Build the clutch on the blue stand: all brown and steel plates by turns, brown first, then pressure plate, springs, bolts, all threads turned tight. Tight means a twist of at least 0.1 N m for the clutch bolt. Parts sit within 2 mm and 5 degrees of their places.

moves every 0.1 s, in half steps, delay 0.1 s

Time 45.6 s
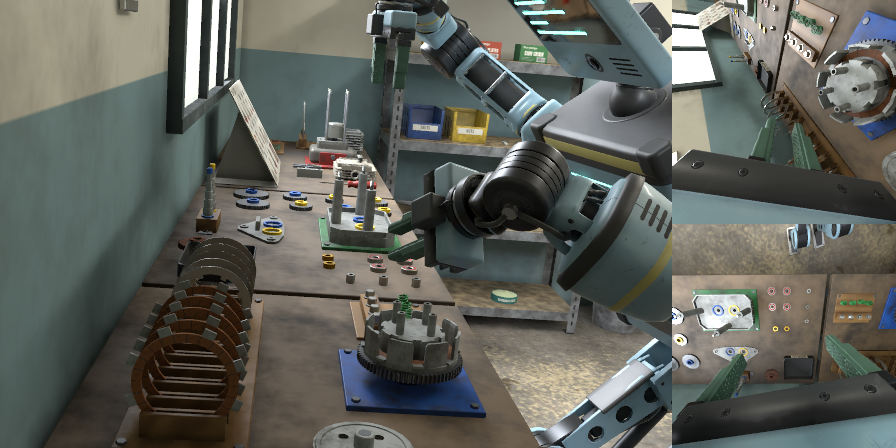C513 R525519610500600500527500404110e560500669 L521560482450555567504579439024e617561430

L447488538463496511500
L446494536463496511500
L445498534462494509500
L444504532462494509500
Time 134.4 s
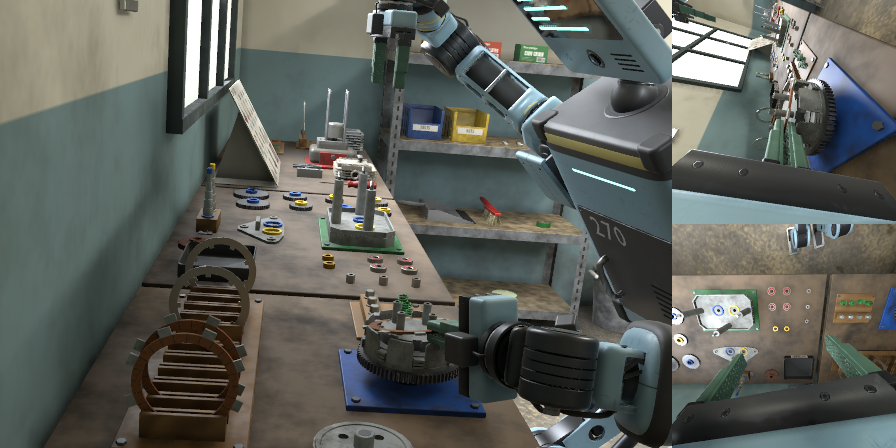C513 R525519610500600500527500404110e560499670 L537584473459522589508598480010e636574429

hold
L501500493
L507496481
L511478475497500499517
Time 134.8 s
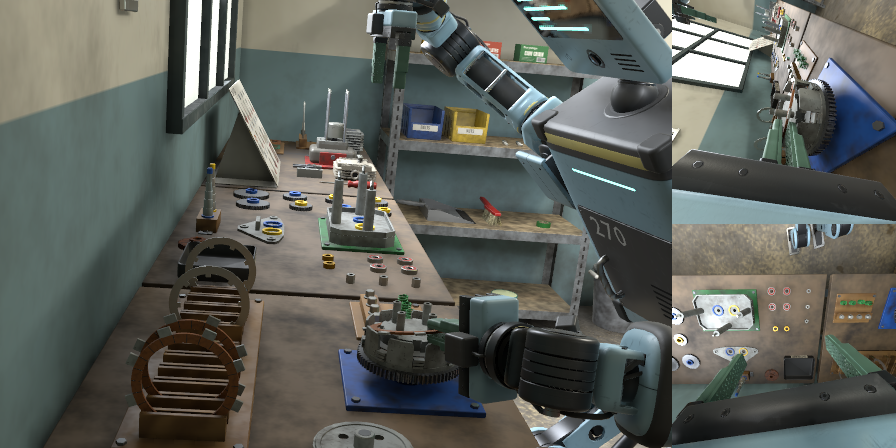C513 R525519611500600500527500404110e560499670 L537585473459522589508598480007e636574429

L510446478
L498424501492498502500
L479420532479496503500
L463430557469496505500e458456495
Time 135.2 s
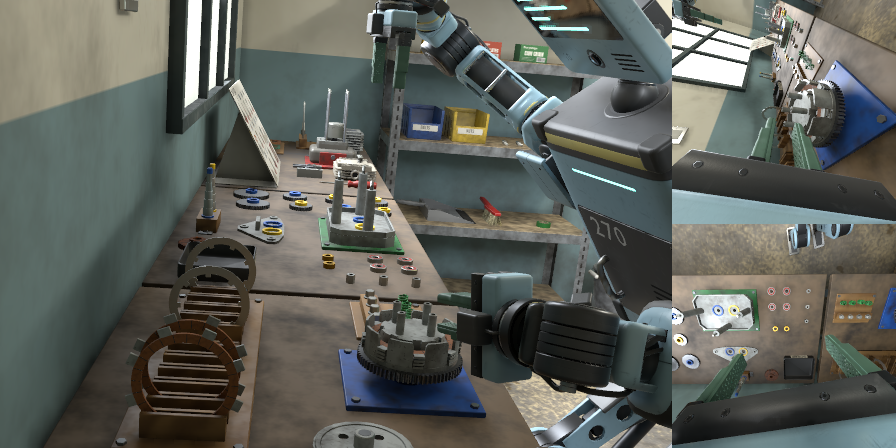C513 R525519610500600500527500404110e560499670 L538575470458524588509597477024e637569427

L450446572466496507500
L447460580464494508500
L446470583462494509500
L446474583462494509500
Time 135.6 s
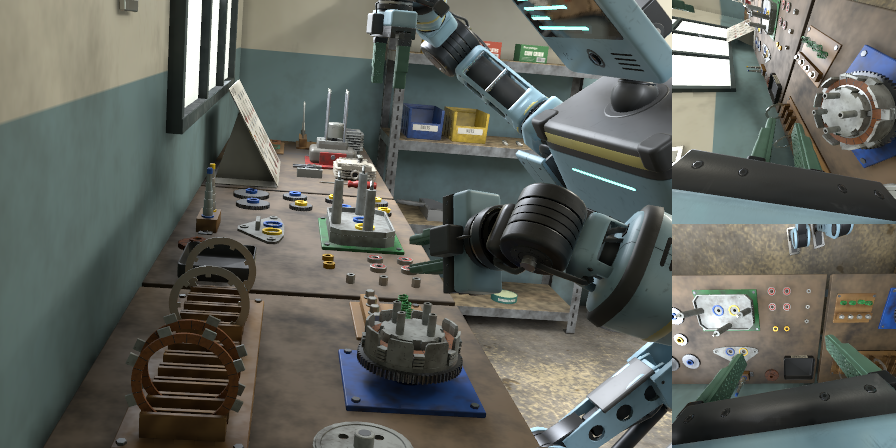C513 R525519610500600500527500404110e560499670 L528563484454543578506589454024e625561427

L444480583463494511500
L445486585463494511500
L445490585462494509500
L445492585462494509500e414452557
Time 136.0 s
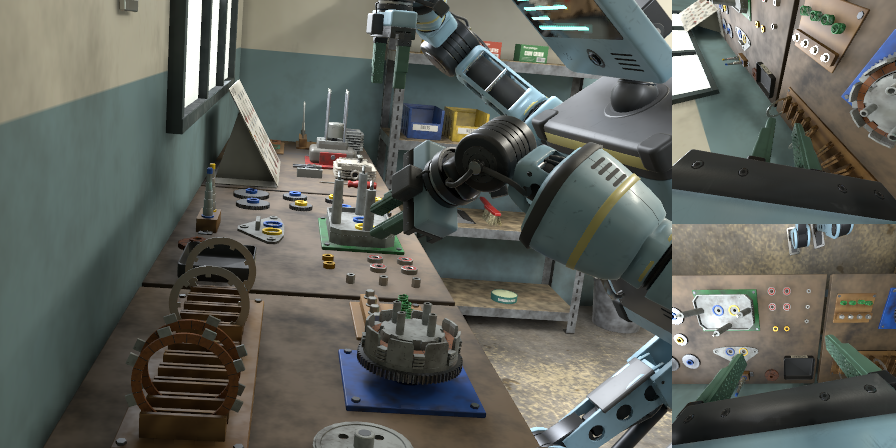C513 R525519610500600500527500404110e560499670 L515558502448559561503573432024e607554434

L444496583462494509500e419450564
L444502579463494511500
L442508575463494511500
L442518569462494509500
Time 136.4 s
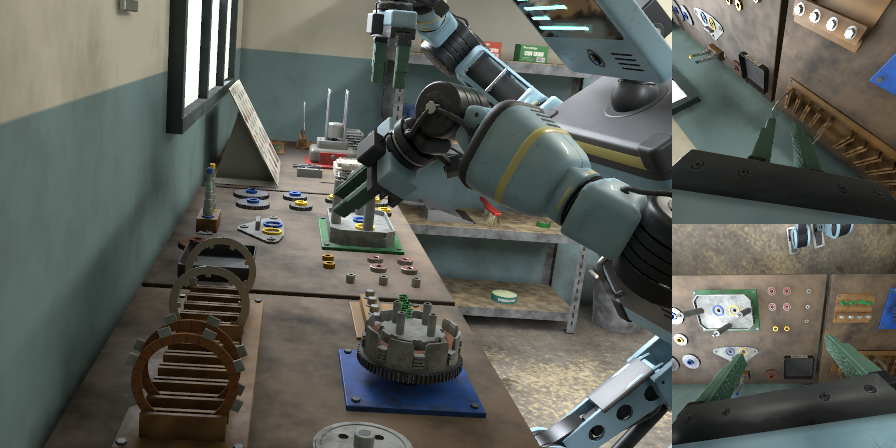C513 R525519610500600500527500404110e560499670 L503557519441570541502551414024e589545448

L441528563462494509500
L440540552460496510500
L440552541460496510500
L440562532465494510500e466498584
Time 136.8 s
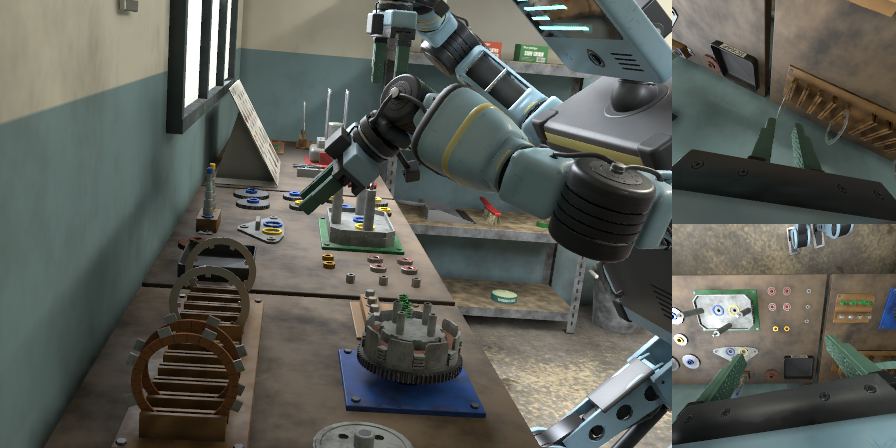C513 R525519610500600500527500404110e560499670 L490563533435574518502525403024e576539468

L441568525468494508500e473506581
L444564517475496507500e479516574
L449558508484498503500e487522561
L459548501492500502500e493524543
